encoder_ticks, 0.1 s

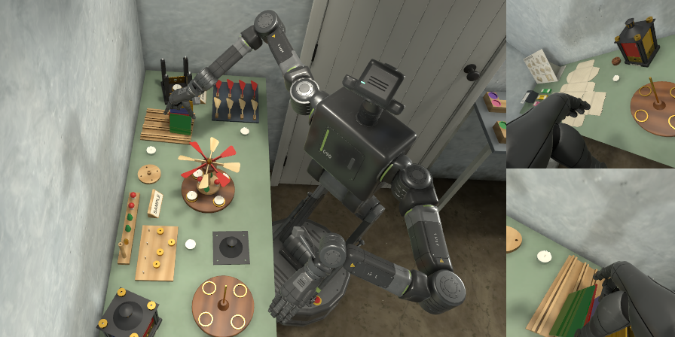R joints 71 115 -106 106 48 -30 71, 223 -654 113, 5 5 -100, 66 -75 -1, 71, tips 15 -12 123, 15 105 124, 6 43 74, -10 40 66, -21 39 60. L joints 86 53 -78 116 59 -81 62, 484 203 287, 0 0 -100, -100 0 0, 96, tips 15 12 123, 21 -106 124, 4 -106 125, -13 -107 122, -28 -104 102. Torso joints 363. Base. Camera 939 374 1521, -45 -37 -81, -74 67 10
2858,3361,839,3249,2596,1710,2854,71,15,-12,123,15,105,124,6,43,74,-10,40,66,-21,39,60,3029,2654,1162,3363,2721,1123,2755,96,15,12,123,21,-106,124,4,-106,125,-13,-107,122,-28,-104,102,363,0,0,2048

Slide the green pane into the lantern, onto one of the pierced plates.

2872,3348,809,3237,2566,1721,2882,72,15,-12,123,15,105,124,6,43,75,-10,40,67,-21,39,60,3029,2654,1162,3363,2721,1123,2755,96,15,12,123,21,-106,124,4,-106,125,-13,-107,122,-28,-104,102,363,0,0,2048
